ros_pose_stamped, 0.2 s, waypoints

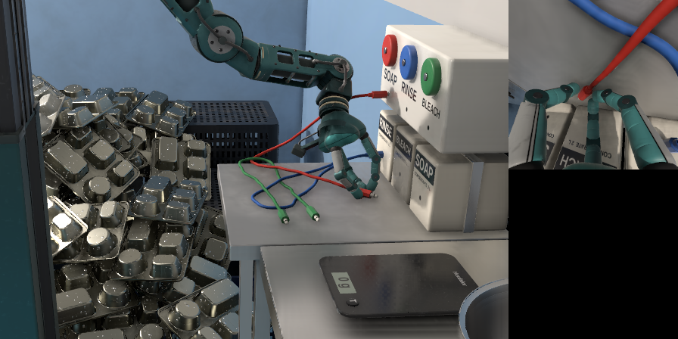R 577 -60 916, 40 -35 -85, 68 73 1, 16, tips 0 -33 152, 6 4 151, -8 5 153. Base. Camera 176 -1273 1414, 14 93 -35, 99 -14 2
pose: {position: {x: 0.5769, y: -0.0597, z: 0.9159}, orientation: {x: 0.353, y: 0.894, z: -0.094, w: 0.259}}
gripper: {position: 0.0163}
thumb: {thumb_x: 0.0000, thumb_y: -0.0328, thumb_z: 0.1524}
index: {index_x: 0.0061, index_y: 0.0035, index_z: 0.1513}
middle: {middle_x: -0.0083, middle_y: 0.0048, middle_z: 0.1527}
base: {forward: 0.0000, left: 0.0000, turn_left: 0.000}

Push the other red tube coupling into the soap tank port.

pose: {position: {x: 0.5763, y: -0.0599, z: 0.9135}, orientation: {x: 0.353, y: 0.895, z: -0.094, w: 0.257}}
gripper: {position: 0.0187}
thumb: {thumb_x: 0.0000, thumb_y: -0.0324, thumb_z: 0.1518}
index: {index_x: 0.0104, index_y: 0.0059, index_z: 0.1555}
middle: {middle_x: -0.0080, middle_y: 0.0048, middle_z: 0.1526}
base: {forward: -0.0001, left: 0.0000, turn_left: 0.000}
